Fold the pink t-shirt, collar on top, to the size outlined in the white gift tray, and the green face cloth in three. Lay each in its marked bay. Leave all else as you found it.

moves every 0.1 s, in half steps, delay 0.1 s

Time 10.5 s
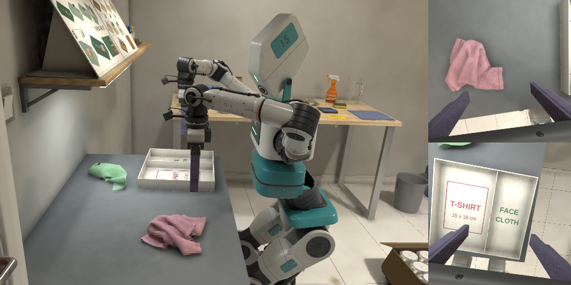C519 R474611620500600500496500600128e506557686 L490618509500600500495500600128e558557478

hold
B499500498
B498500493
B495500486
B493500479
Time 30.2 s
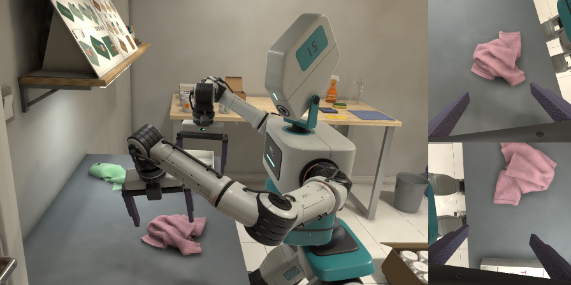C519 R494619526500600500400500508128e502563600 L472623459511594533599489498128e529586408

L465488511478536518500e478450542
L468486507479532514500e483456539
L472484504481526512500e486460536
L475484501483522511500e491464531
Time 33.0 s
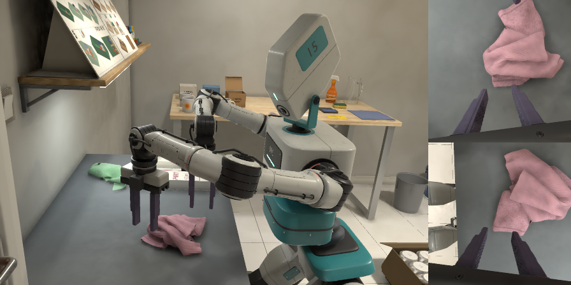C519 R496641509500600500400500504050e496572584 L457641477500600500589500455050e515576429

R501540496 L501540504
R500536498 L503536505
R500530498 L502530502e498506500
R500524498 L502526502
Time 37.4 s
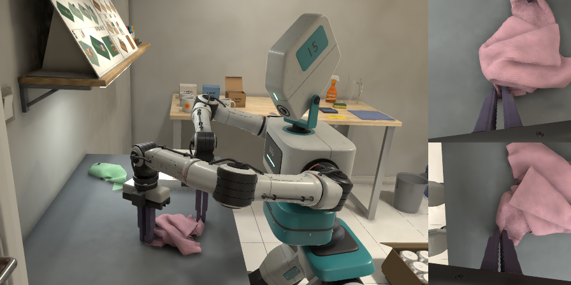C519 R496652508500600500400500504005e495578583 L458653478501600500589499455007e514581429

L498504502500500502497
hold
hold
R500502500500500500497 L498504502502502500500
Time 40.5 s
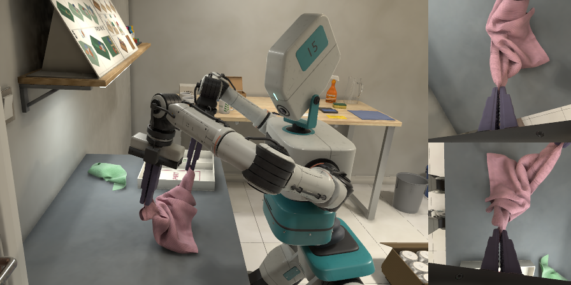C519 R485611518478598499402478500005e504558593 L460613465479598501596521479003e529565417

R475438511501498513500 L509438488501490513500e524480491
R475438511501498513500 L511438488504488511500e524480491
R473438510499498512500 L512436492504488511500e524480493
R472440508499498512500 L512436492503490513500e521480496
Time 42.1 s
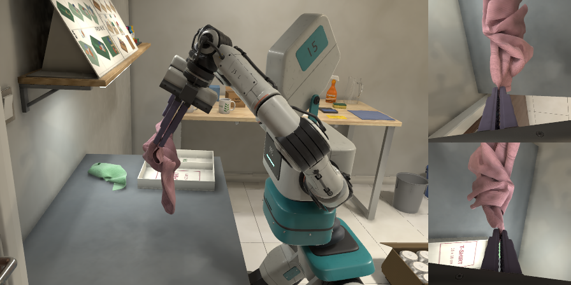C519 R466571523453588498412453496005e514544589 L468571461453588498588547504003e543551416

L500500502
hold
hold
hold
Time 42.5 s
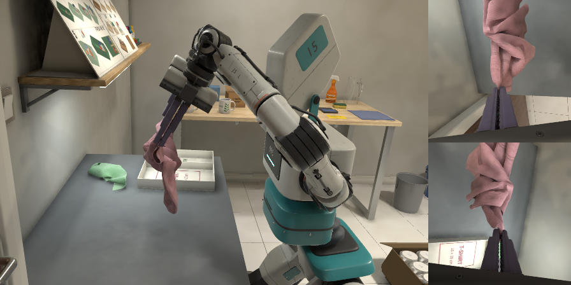C519 R466571523453588498412453496005e515544590 L468571461453588498588547503003e543551416

hold
hold
hold
hold
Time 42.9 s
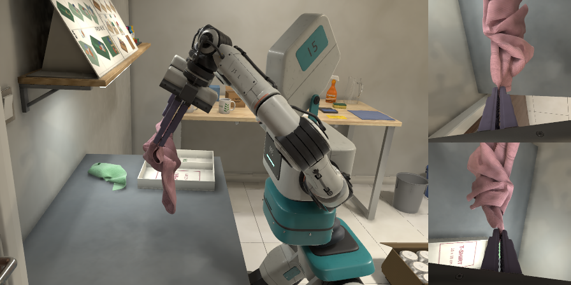C519 R466571523453588498412453496005e515544590 L468571461454589498588547503003e543551416

hold
hold
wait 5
R500506500496498499500 L502498500502498502500
R502516500493498496500 L502494502
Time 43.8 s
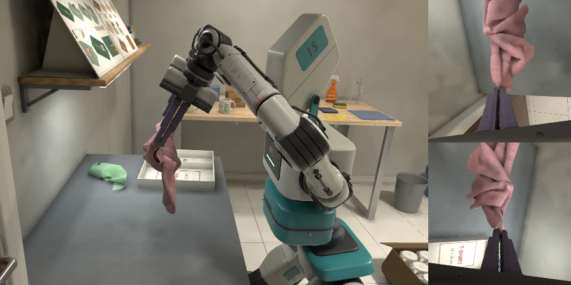C519 R466571523453588498412453496005e515544590 L469571461453588498588547504003e543551416

R504530501490498492500 L503488507499500504500
R505540497484496488500 L504482509499500506500
R506550493479494485500 L506478511500500508500e511488505
R506554491475494484500 L505478513500500508500e511486505
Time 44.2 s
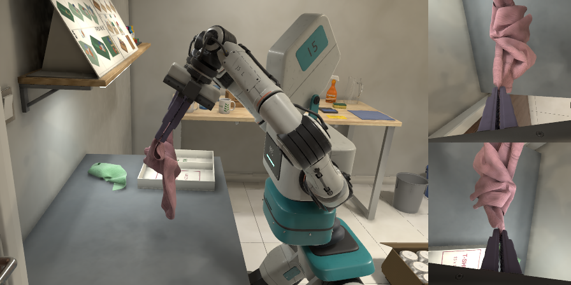C519 R467578522459591488409459498005e511548595 L469568462450587498586550504003e544551416

R508552490475494484500 L505476513500500508500
R509548488475494482500 L505476513500500508500
R507544485475494482500 L505476513500500508500
R506540483475494484500 L503476513498500508500
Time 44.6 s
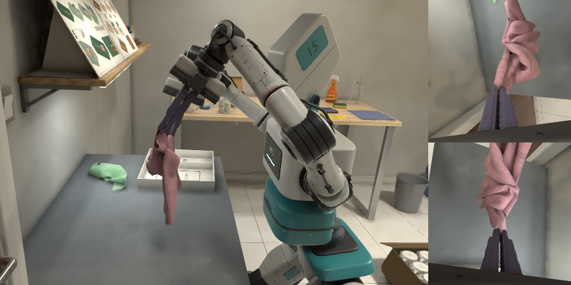C519 R468589520472591470404471501005e506558605 L470563465445583498583555504003e546548417

R505538479475494484500 L505476513498500508500
R506536473475492484500e489544524 L506476511500500508500
R507534467475492484500 L506476511500500508500
R508532465475494484500 L505474513500500508500
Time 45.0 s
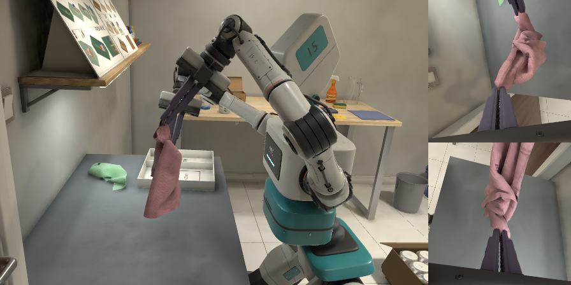C519 R470597515485586452402483500004e503568612 L471558468440580497580560504003e547546419

R507530461475494484500 L505474513500500508500
R505526458475494484500 L505476513500500508500
R505522458477494485500 L504480511501500506500
R504516464480496487500 L504482509499500506500
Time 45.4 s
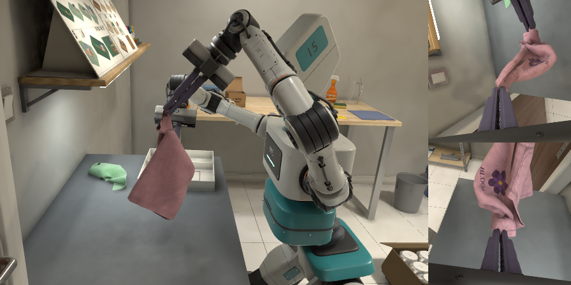C519 R471604506497577436400495497004e500579614 L473552471435576497576565504003e548544420

R502510472485498493500 L503486507499500504500
R502506482491498496500 L503490505
L500496502502500502500e508494500
L500500500e507496497
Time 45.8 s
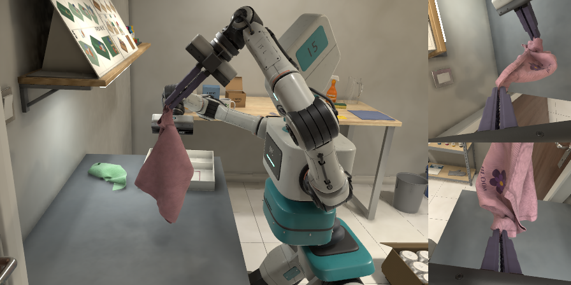C519 R472606501503571429400500496004e498585613 L473549472434575497575566504003e548543422

hold
hold
hold
R500500500
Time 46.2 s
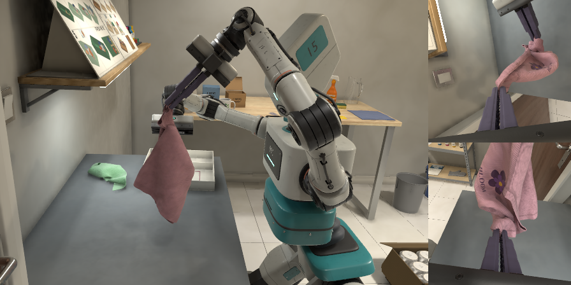C519 R472606501503571429400500496004e498585613 L473550472433574497574567504003e549543421

hold
hold
hold
hold
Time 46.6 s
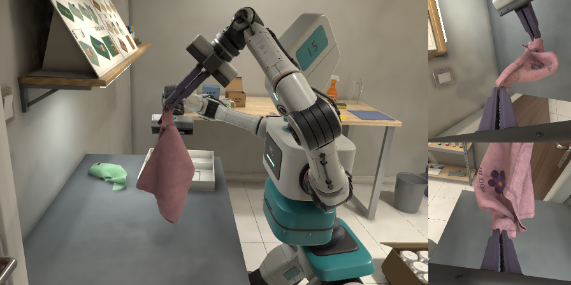C519 R472606501503571429400500496004e498585613 L473550472433574497574567504003e549543421

hold
hold
hold
hold
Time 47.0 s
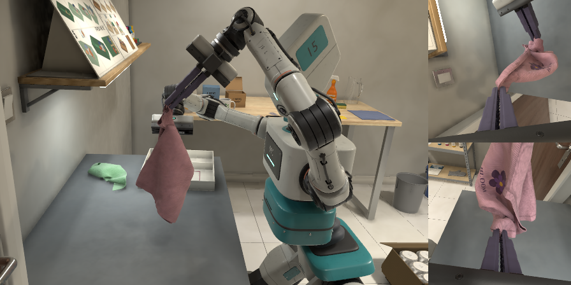C519 R472606501503571429400500496004e498585613 L473550472433574497574567504003e549543421

hold
hold
hold
hold
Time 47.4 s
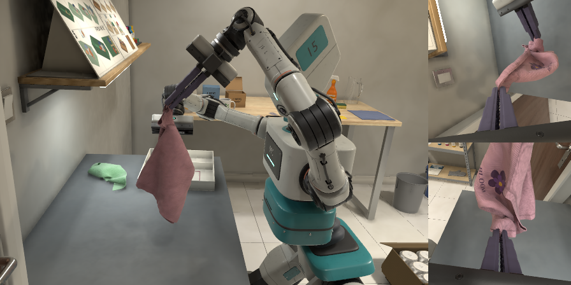C519 R472606501503571429400500496004e498585613 L473550472433574497574567504003e549543421

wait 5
R499502504500500500540
R501504506500500500540
R500506510500500500540
R499508512500500500540
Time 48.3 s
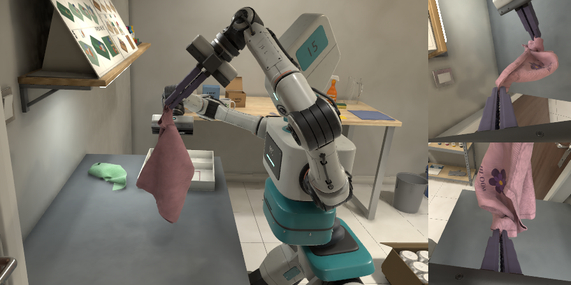C519 R472606502503571429400500496004e498586613 L473550472433574497574567504003e549543421

R499508514500500498540
R501508515500500498540
R501508515500500500540
R499508514500500500540
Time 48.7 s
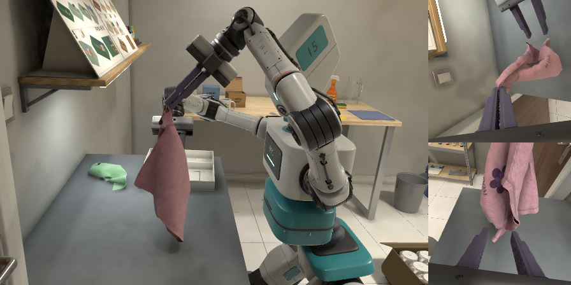C519 R472608505503571429400500496059e499587616 L473550472433574497574567504003e549543421

R499506512500500500531
R500506508
Re503494505
hold
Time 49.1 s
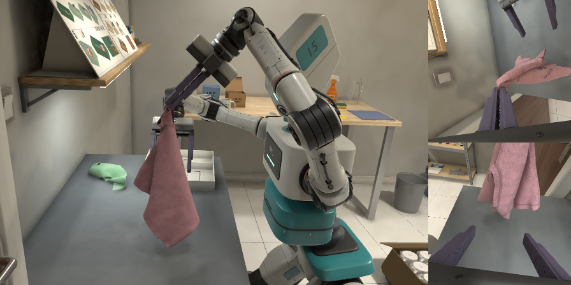C519 R471609507503571429400500496101e499589618 L473550472433574497574567504003e549543421

hold
hold
hold
hold
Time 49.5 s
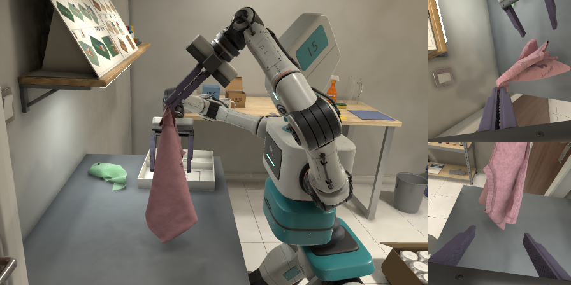C519 R471609507503571429400500496101e500588618 L473550472433574497574567504003e549543421

hold
hold
hold
hold
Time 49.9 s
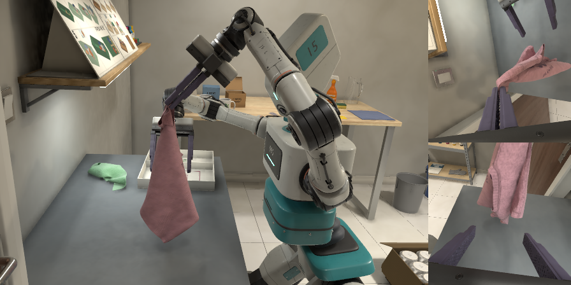C519 R471609507503571429400500496101e500588618 L473550472433574497574567504003e549543421

hold
hold
hold
hold
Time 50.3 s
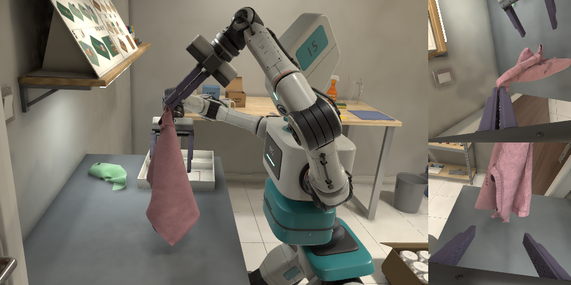C519 R471609507503571429400500496101e500588618 L473550472433574497574567504003e549543421

hold
hold
hold
hold
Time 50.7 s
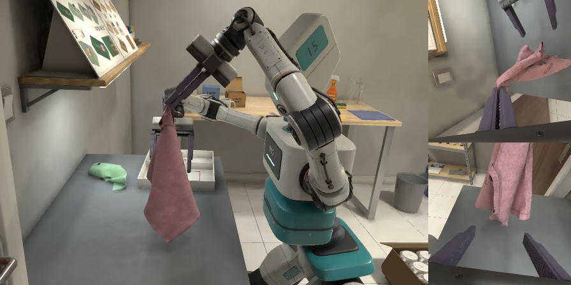C519 R471609507503571429400500496101e500588618 L473550472433574497574567504003e549543421

hold
hold
hold
hold
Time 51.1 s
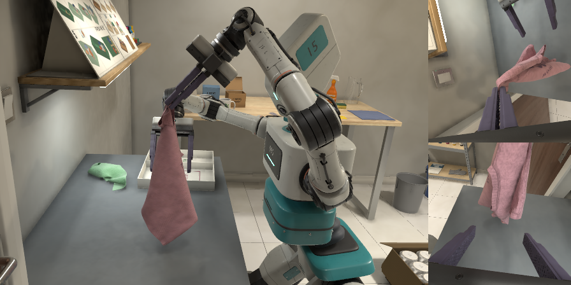C519 R471609507503571429400500496101e500588618 L473550472433574497574567504003e549543421

hold
hold
hold
hold
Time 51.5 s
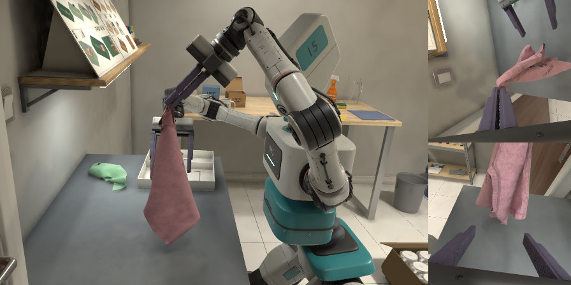C519 R471609507503571429400500496101e500588618 L473550472433574497574567504003e549543421

hold
hold
hold
hold
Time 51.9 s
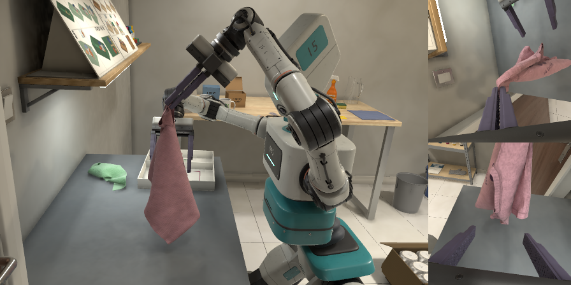C519 R471609507503571429400500496101e500588618 L473550472433574497574567504003e549543421

hold
hold
hold
hold
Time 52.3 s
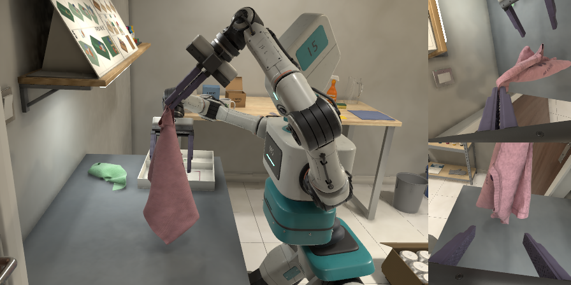C519 R471609507503571429400500496101e500588618 L473550472433574497574567504003e549543421

hold
hold
hold
hold
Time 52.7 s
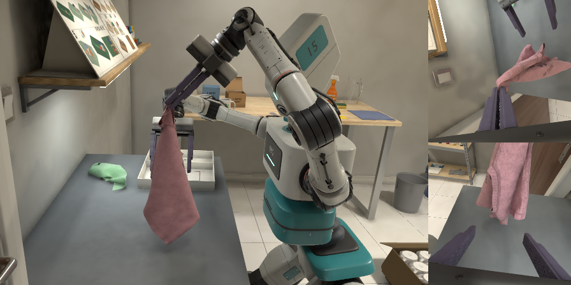C519 R471609507503571429400500496101e500588618 L473550472433574497574567504003e549543421

R500500500500500500470 L500498500
R500502498498502502500 L500496500
R501502496496504501500 L500494500
R501504494492506500500 L500492500500500502500
R502504492489508502500 L500490500499500504500
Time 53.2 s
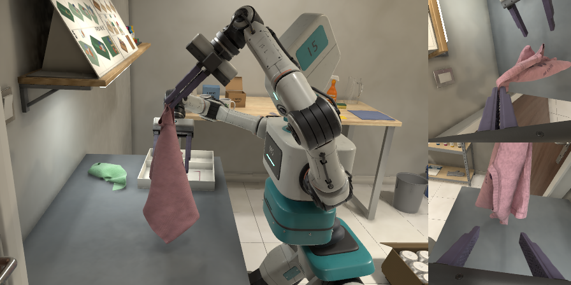C519 R472610506501569428400500498073e500588619 L473549472433574497574567504003e549542421

R502506490487510501500 L500486500
R503506488485512503500 L500482500499500504500
R503508486483514502500 L500480500499500504500
R503510484481514504500 L500478500499500504500
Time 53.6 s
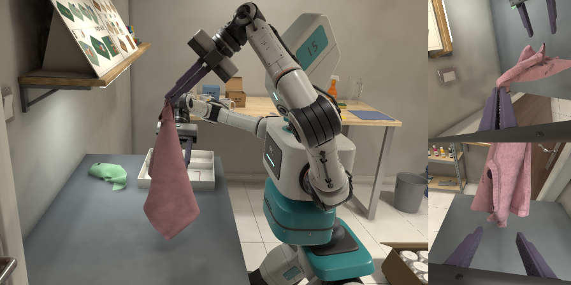C519 R472611504494561421400498506071e502592624 L473546472431572497572569503003e550542422

R503510484481516504500 L500478500501500504500
R504510482479516504500 L500478500501500506500
R504508482479516504500 L500476500499500506500
R503508484481516502500 L500478502499500504500
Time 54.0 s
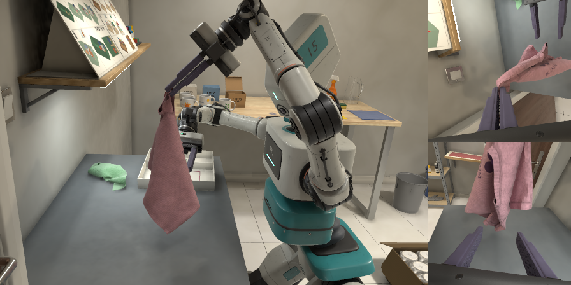C519 R473613500483548414402498518071e505596629 L473541472429570497570571503003e550541423

R503508486483514502500 L500480500499500504500
R503508486483512502500 L500482498501500504500
R503508488485510503500e502516500 L500484500501500504500
R502506492489508502500 L500488500e507494504
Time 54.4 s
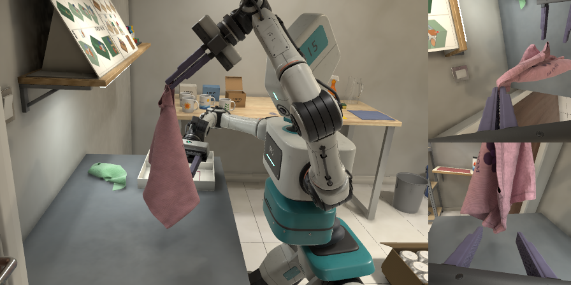C519 R474615497473537411404499529071e506600631 L473536472427568497568573503003e551539425

R501502494491508502500 L500490500500500502500
R501500496 L500494500500500502500
R500502498498502500500 L500498500
R498500498498502500500 L500498500
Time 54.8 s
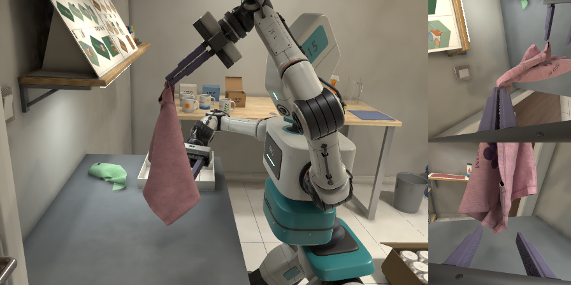C519 R474616496469532410406500533071e506603631 L473535472426567497567574503003e552538425

hold
R500500500
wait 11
R498502498500500500480
R495506495
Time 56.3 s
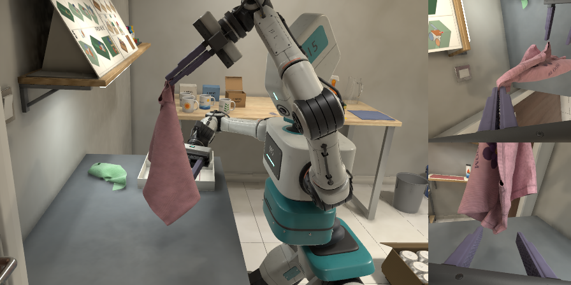C519 R474616496468531410406500534071e506604630 L473535472426567497567574503003e552538425

R490510490
R487514487
R482516480
R479518475
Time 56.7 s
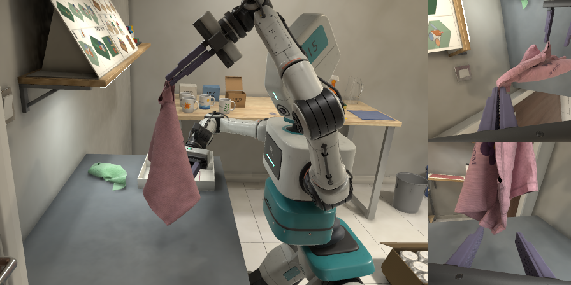C519 R472618494468531410406500533056e505605628 L473535472426567497567574503003e552538425

R480516471
R482514469
R483512468
R485510468
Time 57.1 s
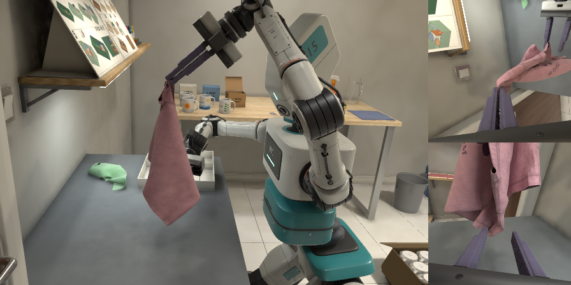C519 R468621488468531410406500533051e501608622 L473535472426567497567574503003e552538425

R488508471
R491504476
R494502482
R496502489
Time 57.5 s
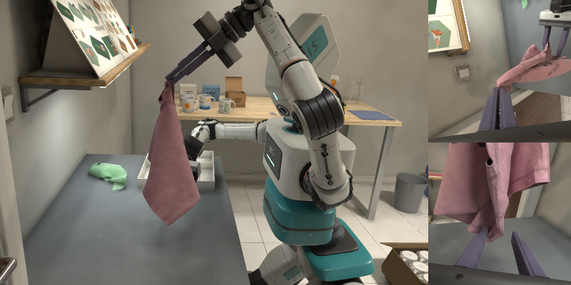C519 R465623481468531410406500533051e498610616 L473535472426567497567574503003e552538425

hold
hold
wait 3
R500500500500500500493
hold
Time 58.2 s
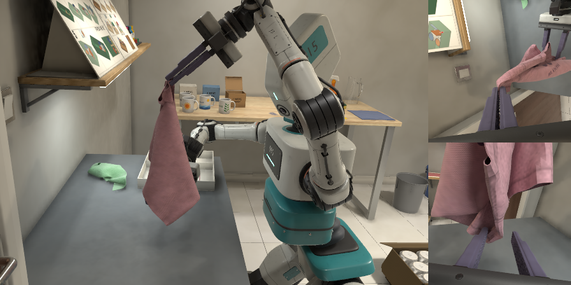C519 R465623480468531410406500534051e498610614 L473535472426567497567574503003e552538425

hold
R500500500500500500493
hold
R500500500500500500493
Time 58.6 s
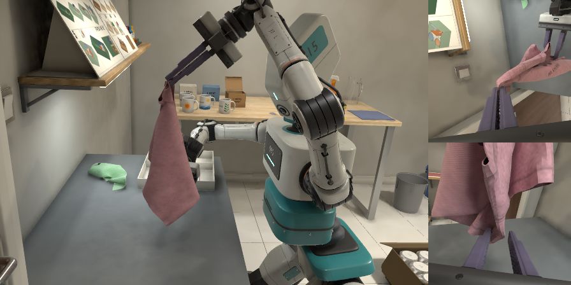C519 R465623480468531410406500534036e498610614 L473535472426567497567574503003e552538425

hold
R500500500500500500493
hold
R500500500500500500493
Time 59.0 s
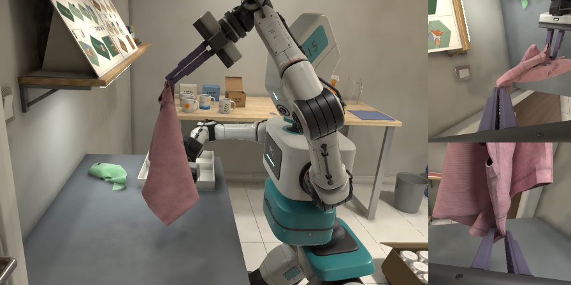C519 R465623480468531410406500534022e498610614 L473535472426567497567574503003e552538425

hold
R500500500500500500494
hold
R500500500500500500497
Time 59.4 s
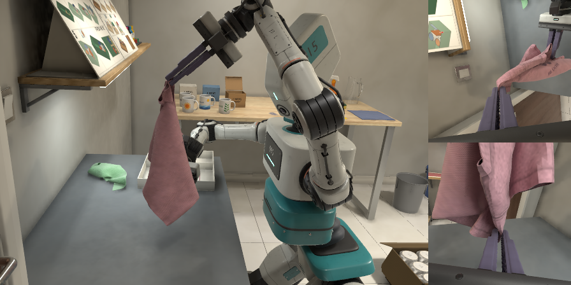C519 R465623480468531410406500534009e498610614 L473535472426567497567574503003e552538425

hold
R500500500500500500497
hold
hold
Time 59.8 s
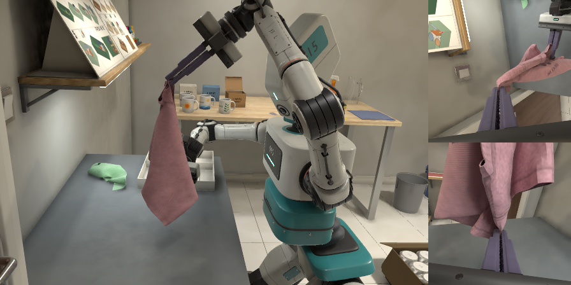C519 R465623480468531410406500534003e498610614 L473535472426567497567574503003e552538425

R500500500500500500504
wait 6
R500498502
R501496504502498500500
R500494508504498501500 L498500498
R499494512506500499500 L498502498
R500492516508498500500 L499504496500500498500
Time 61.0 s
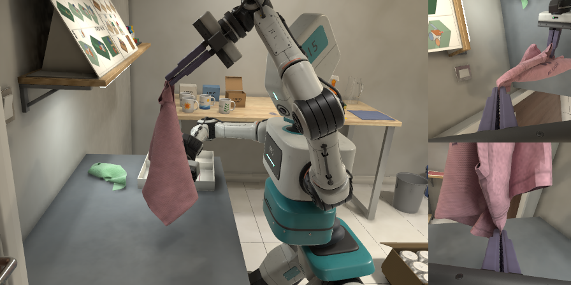C519 R465622481469533411406499533003e498608615 L473535472426567497567574503003e552539425

R499488522508498500500 L501504496
R500484527511498498500 L499504496500500498500
R502482529515496499500 L499506494500500498500
R499480534516496500500 L498508491501500496500
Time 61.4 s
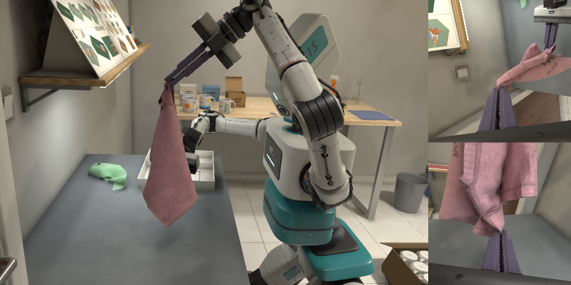C519 R465619486470539413405497531003e499601618 L473536471427568497568573503003e551539425

R498476536516496500500e511454517 L498508491
R499472541518496500500e513454517 L498510491499500496500
R500470545520496500500e513454513 L498512491
R500468547523496499500e512462511 L498514491499500496500
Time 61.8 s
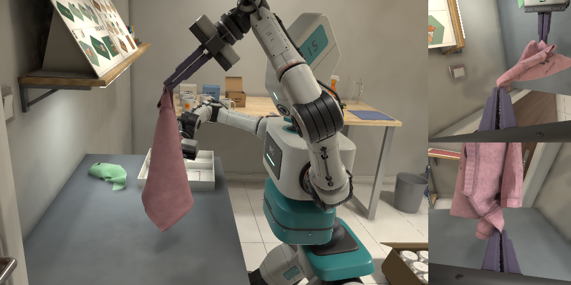C519 R464614495473550418404493528003e501591622 L472538469429570497570571503003e551540424

R498466547523496499500e511464506 L496514489501500496500
R498464545521496498500 L496514489501500496500
R500464545523494499500 L496516489501500496500
R500462545522494501500 L496516491501500496500
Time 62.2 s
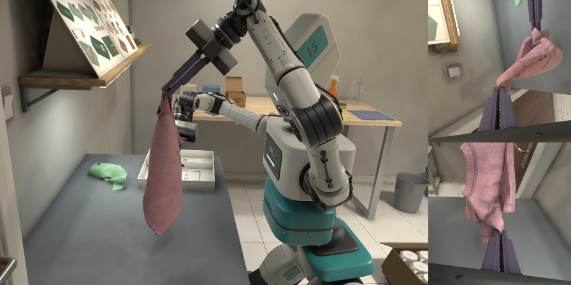C519 R464606505475563427403490523003e504583624 L472541467431572497572569503003e550541422

R499462543522496501500 L496518489499500496500
R499462543524498503500 L496518489499500496500
R499460543525498506500 L496518489501500496500
R499460543526500510500 L496518489501500494500
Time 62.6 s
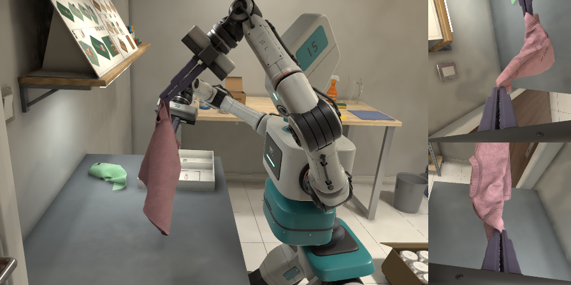C519 R464598515476575438403484518003e505575622 L471545464433574497574567503003e550543421

R497458542528502512500 L494520489499500494500
R497456542530504515500 L494522489499500494500
R497456540529502517500e520448484 L495522487
R500456539527502516500 L495524487501500496500
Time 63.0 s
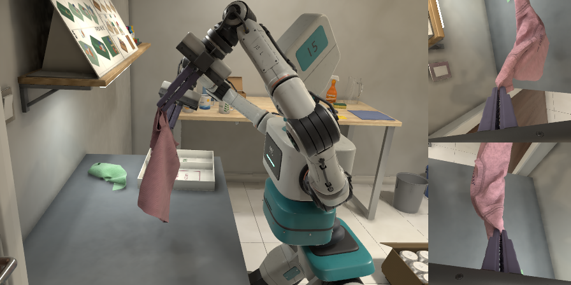C519 R463588524468583455405471515003e508565619 L470549462437577497577563503003e548545419

R500452539528502514500 L494526489501500494500
R498452538528502514500 L492526488499500494500e499506494
R498454538528502514500 L492526488499500494500e501504494
R499456534526502514500 L494522490501500496500
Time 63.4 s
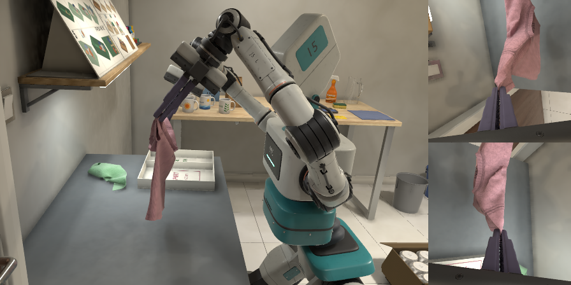C519 R463578532458586472410458508003e512556615 L468555459440580497580560503003e548547417

R499458531524502513500 L494522490501500496500
R498462526520502511500 L494522489501500496500
R499466522519502508500 L496520491499500496500
R500472520517502508500 L497516493499500496500
